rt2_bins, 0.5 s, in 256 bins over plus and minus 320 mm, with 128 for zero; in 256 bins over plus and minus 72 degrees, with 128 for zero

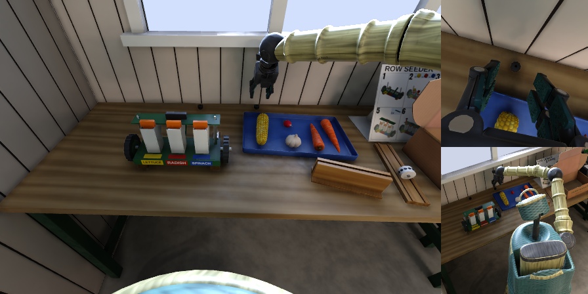R 907 168 116, 46 17 -87, 33 -94 -1, 55. Base. Camera 128 31 495, 69 28 -67, 38 -93 0

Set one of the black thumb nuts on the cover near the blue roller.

0 144 133 114 128 128 128 129 128 128 128
